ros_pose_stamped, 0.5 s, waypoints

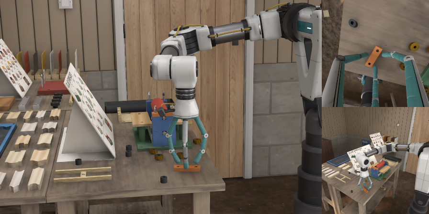R 474 81 26, 0 0 -100, -24 -97 0, 49, tips 0 -31 200, 27 15 199, -27 15 199. Base. Camera 754 1628 588, -13 -96 -24, -99 14 -2
pose: {position: {x: 0.4741, y: 0.0814, z: 0.0259}, orientation: {x: 0.993, y: -0.119, z: -0.001, w: 0.001}}
gripper: {position: 0.0489}
thumb: {thumb_x: 0.0000, thumb_y: -0.0309, thumb_z: 0.2000}
index: {index_x: 0.0267, index_y: 0.0152, index_z: 0.1995}
middle: {middle_x: -0.0269, middle_y: 0.0153, middle_z: 0.1992}
base: {forward: 0.0000, left: 0.0000, turn_left: 0.000}

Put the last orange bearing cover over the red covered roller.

pose: {position: {x: 0.4741, y: 0.0815, z: 0.0125}, orientation: {x: 0.993, y: -0.119, z: -0.001, w: 0.001}}
gripper: {position: 0.0457}
thumb: {thumb_x: 0.0000, thumb_y: -0.0269, thumb_z: 0.1990}
index: {index_x: 0.0247, index_y: 0.0142, index_z: 0.1995}
middle: {middle_x: -0.0249, middle_y: 0.0143, middle_z: 0.1992}
base: {forward: 0.0000, left: -0.0001, turn_left: 0.000}
